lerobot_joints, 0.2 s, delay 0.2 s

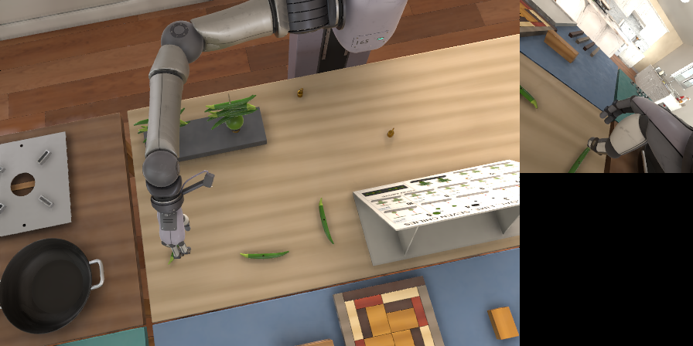R joints 135 86 47 78 -87 -53 5, 504 -516 142, 7 6 -100, 97 -23 5, 35, tips 13 16 105, 20 63 105, 5 63 105, -9 34 55. Torso joints 710. Base. Camera 699 -352 1109, -31 3 -95, 19 98 -3
{"j1.pos": 135.5, "j2.pos": 86.1, "j3.pos": 46.8, "j4.pos": 77.5, "j5.pos": -86.9, "j6.pos": -52.6, "j7.pos": 4.9, "grip.pos": 43, "thumb_x.pos": 12.7, "thumb_y.pos": 16.0, "thumb_z.pos": 104.5, "index_x.pos": 19.7, "index_y.pos": 63.1, "index_z.pos": 105.3, "middle_x.pos": 5.4, "middle_y.pos": 63.1, "middle_z.pos": 105.0, "ring_x.pos": -8.7, "ring_y.pos": 34.1, "ring_z.pos": 55.1, "t1.pos": 710.0, "forward.pos": 0.0, "left.pos": 0.0, "turn_left.pos": 0.0}

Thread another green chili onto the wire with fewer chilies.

{"j1.pos": 132.0, "j2.pos": 83.5, "j3.pos": 43.3, "j4.pos": 86.5, "j5.pos": -93.9, "j6.pos": -46.0, "j7.pos": 19.4, "grip.pos": 43, "thumb_x.pos": 13.0, "thumb_y.pos": 15.7, "thumb_z.pos": 104.5, "index_x.pos": 19.6, "index_y.pos": 63.4, "index_z.pos": 105.2, "middle_x.pos": 5.4, "middle_y.pos": 63.1, "middle_z.pos": 104.9, "ring_x.pos": -8.7, "ring_y.pos": 34.2, "ring_z.pos": 54.9, "t1.pos": 710.0, "forward.pos": 0.1, "left.pos": -0.1, "turn_left.pos": 0.0}
